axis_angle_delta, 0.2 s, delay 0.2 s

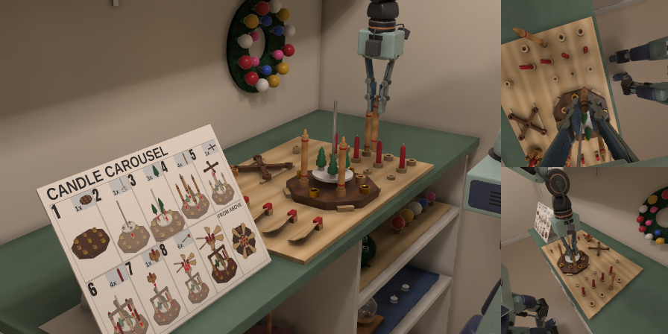R 414 -86 218, 1 -1 -100, -100 1 -1, 14. Base. Camera -272 1395 649, 55 -76 -35, -81 -59 0

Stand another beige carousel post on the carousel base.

position: -0.4 7.0 -2.6; rotation: 0.97 0.23 -0.06 0.5; gripper: 0.0
base: 0.0 0.0 0.0
